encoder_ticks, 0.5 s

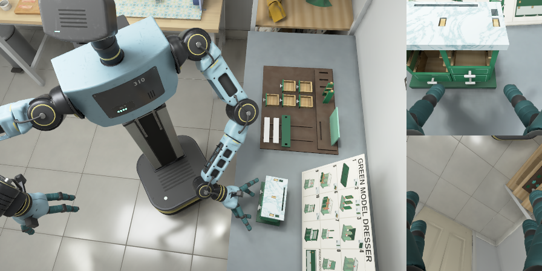R joints 46 103 -26 131 -70 99 125, 315 -356 438, 0 0 -100, 0 100 0, 112, tips 19 -66 131, 19 66 131, -19 66 131, -19 -66 131. L joints 44 21 -89 77 -1 -97 -148, 516 214 109, 54 65 -53, 77 -64 0, 112, tips 19 92 115, 19 -92 115, -19 -43 131, -19 43 131. Torso joints 863. Base. Camera 674 15 1261, -40 13 -91, 46 88 -7
2568,3217,1749,3544,1254,3172,3475,112,19,-66,131,19,66,131,-19,66,131,-19,-66,131,2554,2288,1032,2926,2033,949,367,112,19,92,115,19,-92,115,-19,-43,131,-19,43,131,863,0,0,2048

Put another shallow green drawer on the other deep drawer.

2568,3217,1749,3543,1254,3172,3474,112,19,-66,131,19,66,131,-19,66,131,-19,-66,131,2490,2515,1011,3197,2011,905,435,112,19,91,116,19,-92,115,-19,-43,131,-19,43,131,863,0,0,2048
